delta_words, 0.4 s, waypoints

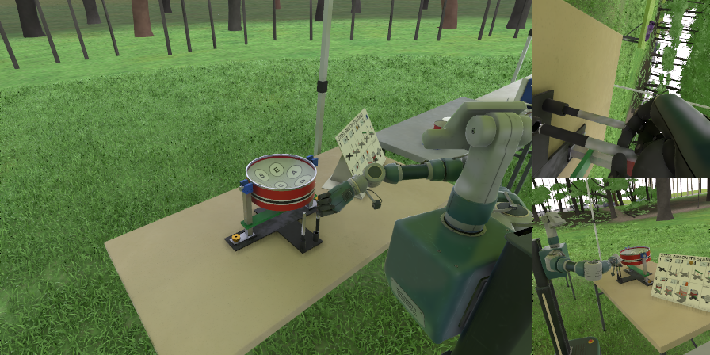R 163 672 892, -78 52 33, -41 -3 -91, 1, tips 18 34 106, 19 55 108, 7 44 66, -10 42 59, -21 41 54. Base. Camera 822, -1 52 85, 100 1 0

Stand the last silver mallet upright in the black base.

R down 11 tipleft 1 close 1t500502498i501496497m500501499r500500500l500500499 B499501501
